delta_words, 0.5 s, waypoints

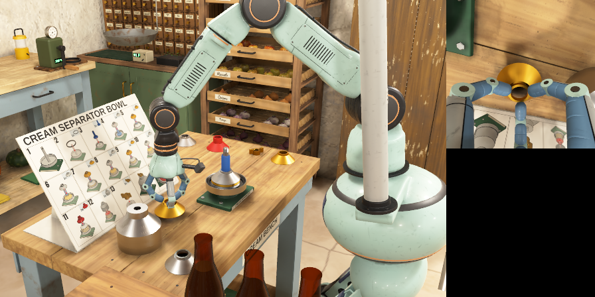R -149 622 1098, -1 100 0, -70 0 -71, 28, tips 0 -24 131, 18 10 131, -18 11 131. Base. Camera 1480, 0 39 92, 100 0 0

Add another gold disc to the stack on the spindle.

R right 48 up 93 away 32 close 15t500506499i494495497m506495497 B500500500
